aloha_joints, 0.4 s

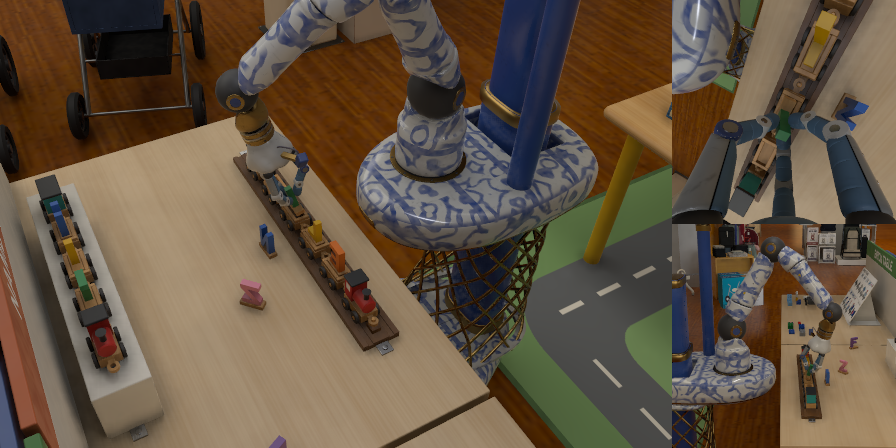R joints -25 24 -39 120 21 61 -21, 370 -25 907, -28 13 -95, 95 -9 -29, 11, tips 0 -14 146, 12 7 146, -11 6 146. Torso joints 504. Base. Camera 765 905 1796, -34 -63 -70, -88 47 0
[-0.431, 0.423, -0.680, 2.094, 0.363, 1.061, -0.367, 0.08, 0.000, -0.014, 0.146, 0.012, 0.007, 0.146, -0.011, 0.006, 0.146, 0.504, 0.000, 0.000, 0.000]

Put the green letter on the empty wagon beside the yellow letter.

[-0.471, 0.359, -0.698, 2.168, 0.343, 0.942, -0.345, 0.00, 0.000, -0.011, 0.145, 0.005, 0.004, 0.143, -0.005, 0.003, 0.144, 0.504, 0.000, 0.000, 0.000]
